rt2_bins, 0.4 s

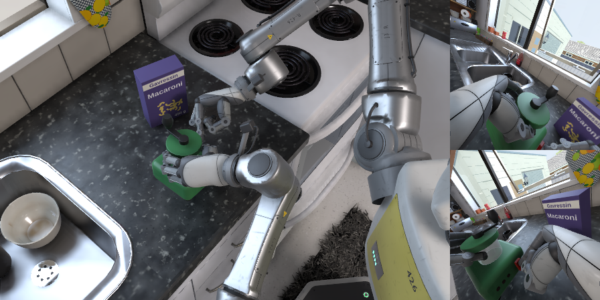R 461 -402 998, 37 75 -54, 90 -44 0, 0, tips 23 48 87, 19 50 134, 7 47 80, -11 43 71. L 497 -322 1059, 25 -78 -57, -95 -30 0, 54, tips 13 -17 134, 25 -89 135, 7 -85 135, -11 -82 131. Camera 457 252 1882, -5 -57 -82, -100 9 -1

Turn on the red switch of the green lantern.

0 112 113 127 128 128 128 255 128 128 128 128 128 128 128 128 128 128 128 128 128 128 128 128 128 128 158 128 128 128 128 128 128 128 128 128 128 126 129
